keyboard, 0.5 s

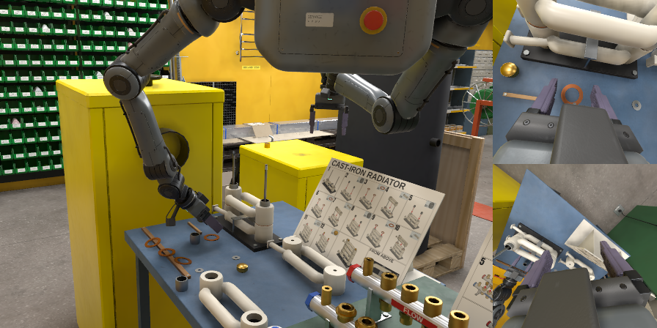R 280 260 1448, 0 100 0, 98 0 -18, 94. L -97 559 1332, 57 74 35, 52 0 -86, 66. Base. Camera 608, 1 26 97, 100 -3 0

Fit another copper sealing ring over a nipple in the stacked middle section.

L> d1 f14
